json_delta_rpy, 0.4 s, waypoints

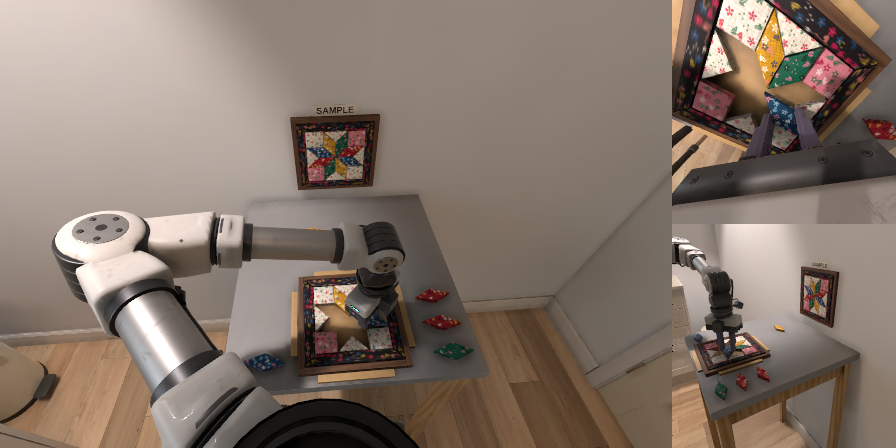R 561 -100 42, 0 0 -100, 71 -70 0, 31. Base. Head -4 46. Camera 250 -6 643, 70 -5 -72, -8 -100 0

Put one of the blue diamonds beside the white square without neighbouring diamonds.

{"arm": {"position": {"x": -0.8, "y": -1.8, "z": -9.3}, "rotation": {"roll": 0.0, "pitch": -0.1, "yaw": 0.0}, "grip": 0.25}, "base": {"forward": 0.1, "left": 0.0, "turn_left": 0.0}}
